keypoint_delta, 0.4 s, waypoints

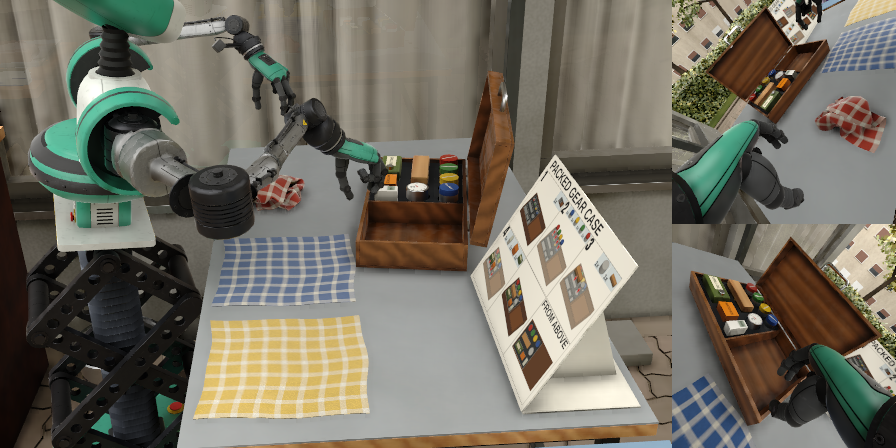R 30 718 1535, 8 100 4, 90 -9 43, 37, tips 15 21 124, 24 72 125, 6 73 125, -10 40 66, -22 39 60. L -186 705 2020, 0 100 -1, -85 0 53, 70, tips 15 -4 124, 24 -89 126, 7 -89 125, -10 -40 66, -22 -39 59. Base. Camera 1702, -1 46 89, 100 3 0

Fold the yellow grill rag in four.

R499499497504500503496501498t500500499i500500500m500500500r500500500l500500500 L499498497496500503503500498t500500500i500500500m500500500r500500500l500500500 B461464475
